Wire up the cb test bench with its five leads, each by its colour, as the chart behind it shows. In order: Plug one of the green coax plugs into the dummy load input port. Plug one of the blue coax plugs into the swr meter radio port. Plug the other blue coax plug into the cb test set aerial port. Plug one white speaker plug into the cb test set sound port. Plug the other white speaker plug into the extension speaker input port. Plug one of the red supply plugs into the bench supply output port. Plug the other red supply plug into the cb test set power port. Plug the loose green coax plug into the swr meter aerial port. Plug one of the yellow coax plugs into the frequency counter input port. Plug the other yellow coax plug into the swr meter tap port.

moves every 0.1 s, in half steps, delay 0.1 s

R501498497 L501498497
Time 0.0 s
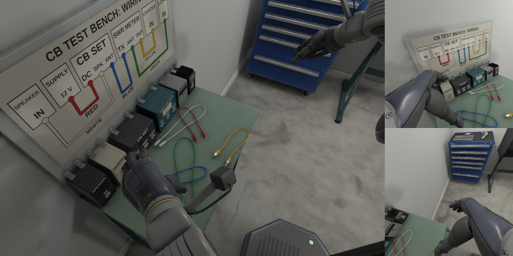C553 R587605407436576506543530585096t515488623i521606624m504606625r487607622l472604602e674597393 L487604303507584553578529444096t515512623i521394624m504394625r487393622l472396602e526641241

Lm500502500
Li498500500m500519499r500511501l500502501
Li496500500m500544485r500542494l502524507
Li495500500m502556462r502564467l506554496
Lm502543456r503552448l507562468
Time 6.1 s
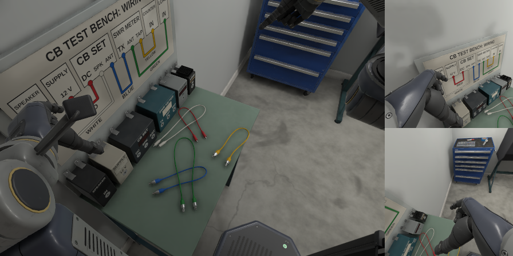C553 R556578406436577509547530583068t515490624i515602624m506544574r490540566l479539560e642570387 L450578311512584552574528438068t515510624i515398624m506456574r490460566l479461560e485614246

R473534457497466499500t500506500i500493500 L526566546491498482500t500488494i500514490
R471540451496464500500t500505499i500495499 L529574549490496480500t500487487i501515483
R468542450496464500500t500505501i500495501l500500499e489538506 L532578550492496479500t501488484i501511486
R466544449495464498500t499502499i500499499e486532508 L530578551492496479500t501489487i502510492
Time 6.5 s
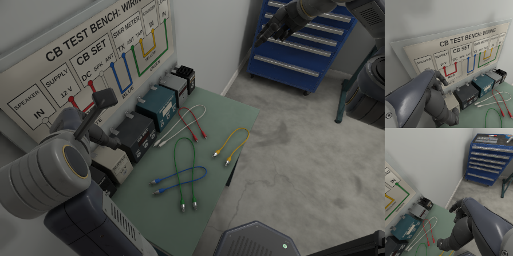C553 R549586396437577490524532592049t515503624i515590625m506544574r490540566l479539560e641578389 L456594322523585547578512439037t515490616i516421612m506456574r490460566l479461560e489619250

R467544448495462498500e483536506 L530578551492496479500t501487493i501510498
R467546448495462498500e483540506 L527576549492496479500i501505500
R466546449495462498500t500499500e479538508 L530578551492496479500t500492499i500505500
R466546449497464497500 L530578551493494481500t500499500i500502499
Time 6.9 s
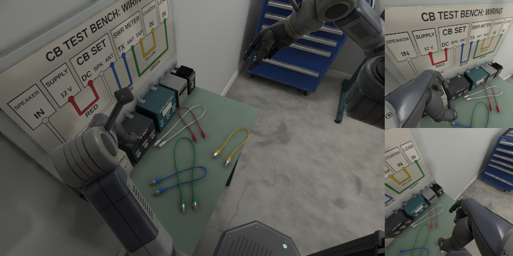C553 R542597384444577470498535594047t514504623i515589624m506544574r490540566l479539559e638586390 L463611334535583542581496441018t517477606i517430608m506456574r490460566l479461560e496626254

R467548448499464498500 L530578551493494481500t500495498i501510496m500500498r500499498l500500498
R467548448499464498500 L530576551492496479500t501500500i500503500m501500500r500499500l500500499
R465548447499462498500 L529576549492494479500t501498500i500501501m500500501
R465548447501462497500e468524510 L527574548493494481500t501495499i501504499m500500499r500500499
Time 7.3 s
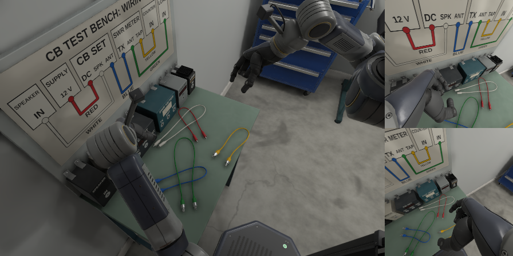C553 R535607373456578455473537589047t515504623i515589624m506544574r490540566l479539559e632594391 L469628346547579539581480445012t517473606i518436606m507457573r490459565l479461559e502629258

R466550449504464499500e467522508 L525570544493494481500t500499501i500499501m500500501r500501500l500500501
R466550449504464499500e462524508 L521554533494496485500
R465550447504464500500e462526506 L515534522498496490500t500502501m500500501r500500501
R467550446505464502500e465524505 L508516510
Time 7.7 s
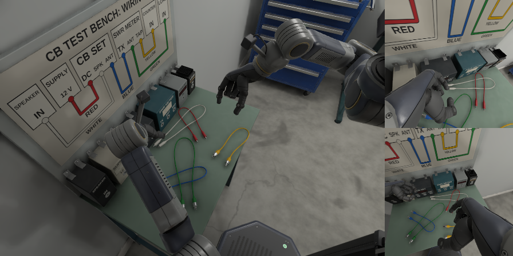C553 R528619362472579446450536579047t515504623i515589624m506544574r490540566l479539559e625600393 L474642355555575537579467449011t517472606i518435608m507457574r490460566l479461560e505631262

R467550448507464502500
R466550449508464503500 L500498496500500500500
R466550449508464505500
R466550449509466507500 L501498497
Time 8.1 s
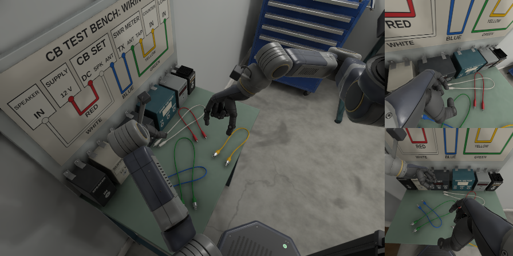C553 R521629352484581444431532565047t515504623i515589624m506544574r490540566l479539559e616605394 L475644356556574538579466450012t517472606i518434608m506457574r490460566l479461560e506631263

R466550449509466507500
R468552450507464508500e461518498
R468552450508466510500e463516497
R466550451509466512500
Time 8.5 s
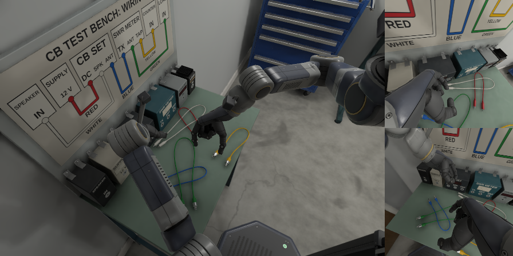C553 R513642340496584447413523543047t515504623i515589624m506544574r490540566l479539559e607610394 L475643356556574538579466450012t517472606i518434608m506457574r490460566l479461560e506631263

R466550451507466512500
R468552450505466513500
R468554450505466513500
R469554452505466513500
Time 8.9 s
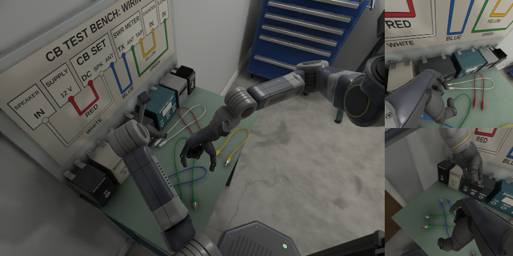C553 R506654330502587450403513519047t515504623i515589624m506544574r490540566l479539559e599614392 L475643356556574538579466450012t517472606i518434608m506457574r490460566l479461560e506631263

R469556452505466513500e454510492
R470556454503468514500e450506493
R470554456502470512500
R476542466501476508500
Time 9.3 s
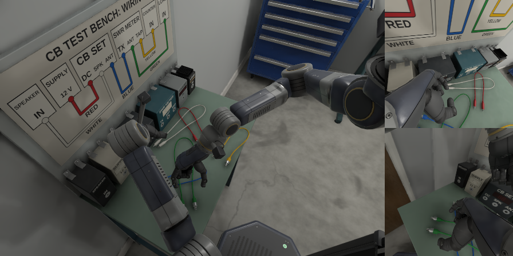C553 R499667320506589454400503494047t515504623i515589624m506544574r490540566l479539559e589617390 L475644356556574537579466450012t517472606i518434608m506457574r490460566l479461560e506631263

R486530475500482506500
R495516487
Rl500500501
hold
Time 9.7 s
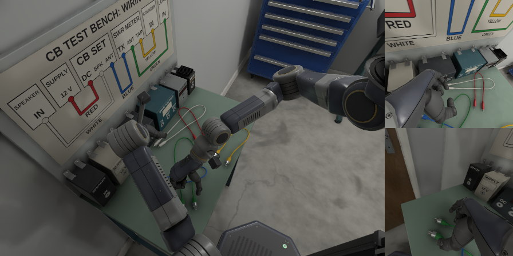C553 R496672315508589455401500483047t515504623i515589624m506544574r490540566l479539559e582618388 L475643356556574538579466450012t517472606i518434608m506457574r490460566l479461560e506631263

hold
R499498498
hold
L501498497
L502496495
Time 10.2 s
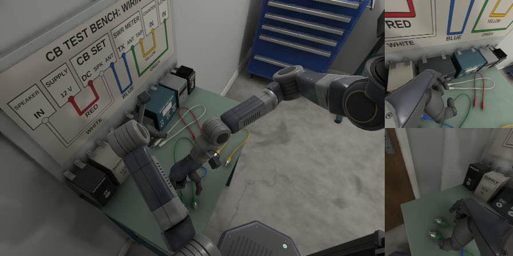C553 R496672315507589455401500484047t515504623i515589624m506544574r490540566l479539560e582618388 L475643356556574538579466450012t517472606i518434608m506457574r490460566l479461560e506631263

hold
hold
hold
R491500493500500506500
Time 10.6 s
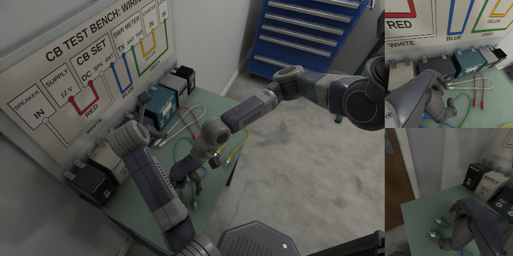C553 R496672315507589455401500484047t515504623i515589624m506544574r490540566l479539560e582618388 L475643355556574538579466450012t517472606i518434608m506457574r490460566l479461560e506631262

R479502484499502515500
R473504480497502520500
R471506479497502520500
R477512485498502516500
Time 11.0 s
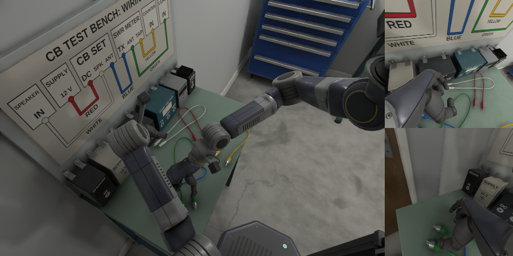C553 R491673313497589454402489485047t515504623i515589624m506544574r490540566l479539560e583622385 L475643355556574538579466450012t517472606i518434608m506457574r490460566l479461560e506631262

R489518489499502509500
R500522496
R510522498
R524514502
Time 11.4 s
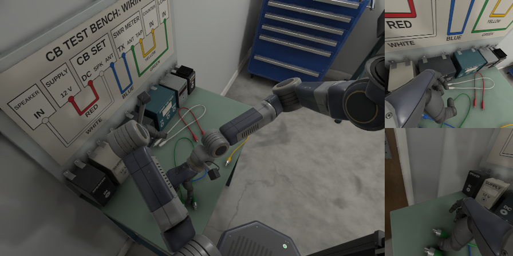C553 R489677311492588453402483486047t515504623i515589624m506544574r490540566l479539560e583626382 L475643355556574538579466450012t517472606i518434608m506457574r490460566l479461560e506631262

R539504502t500501498i500496495
R542496503500500500500t500505492i501488484
R536490504t500509484
R519486504500500496500t500510485i501491489
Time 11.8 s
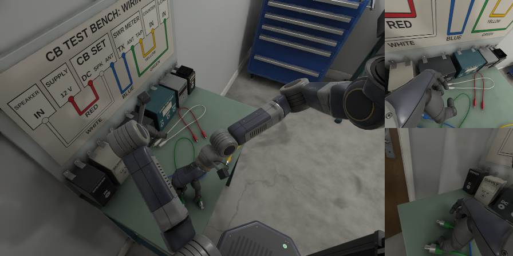C553 R496677312491588453402483486037t516510619i516580614m506544574r490540566l479539560e590627382 L475643355556574538579466449012t517472606i518434608m506457574r490460566l479461560e506631262

R503488503501500491500t500509490i501491497
R496496501502498489500t501509496i501493499e475480512
R497504503502500489500t501505499i501495500
R500504504502500489500i500496500
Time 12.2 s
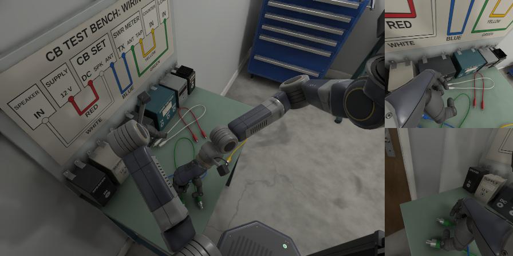C553 R497676313497589454402489485020t517522606i517570608m506544574r490540566l479539560e589625384 L475643356556574538579466450012t517472606i518434608m506457574r490460566l479461560e506631262

R500506504502500489500
R500506504502500489500t500501500
R500504504502500489500t500503500i500499500
Rt500504500
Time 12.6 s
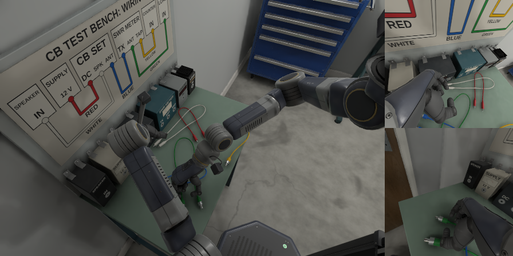C553 R497677314504589455401497486017t517523606i517567608m506544574r490540566l479539560e585622385 L475643355556574538579466450012t517472606i518434608m506457574r490460566l479461560e506631262

Rt500501500i501497499l500500499
Rt500505498i501493497m500500498r500501498l500500498
Rt500501500i500498500m501500500r500501500l501500500
Ri499502501m500500501
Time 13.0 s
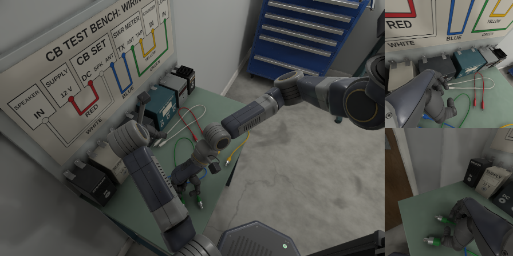C553 R497678315507589455401500486011t517527605i518563606m506544573r490540565l478539559e584622385 L475643355556574538579466450012t517472606i518434608m506457574r490460566l479461560e506631262

Rm500500501r500500501l500500501
hold
R502498495
hold
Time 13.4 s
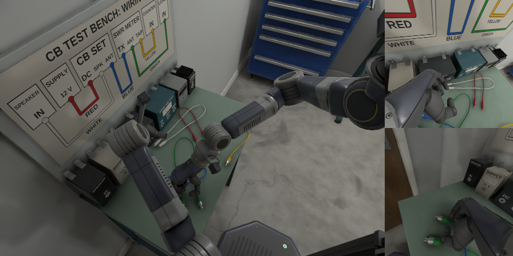C553 R497678315507589455401500486013t517527606i517566608m506543574r490540566l479539560e584622385 L475643355556574538579466450012t517472606i518434608m506457574r490460566l479461560e506631262

hold
R502500499
hold
R497504493
R492512479500498500500
R488516475e475506490
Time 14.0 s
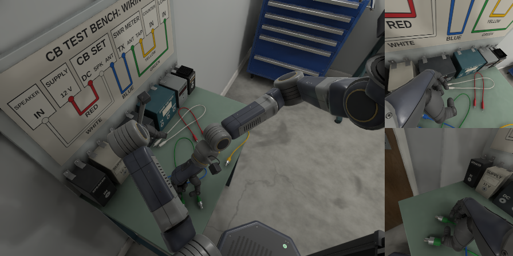C553 R496678314506589455401500486013t517527606i517567608m506543574r490540566l478539560e583622385 L475643355556574538579466450012t517472606i518434608m506457574r490460566l479461560e506631262

R490516480500498500500
R491514488
R492514495
R490514497
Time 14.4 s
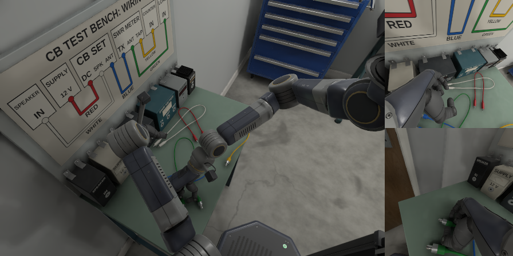C553 R494682310508589455401500484013t517527606i517567608m506543574r490540566l478539560e579623383 L475643355556574538579466450012t517472606i518434608m506457574r490460566l479461560e506631262

R488512496
R490508495
hold
hold
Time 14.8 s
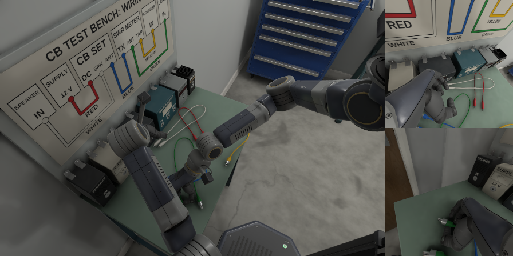C553 R492684310507589455401500484013t517527606i517566607m506543574r490540566l478539560e577624381 L475643355556574538579466449012t517472606i518434608m506457574r490460566l479461560e506631262

hold
R502500499t500505501i501496501
R502498499
Ri501495500
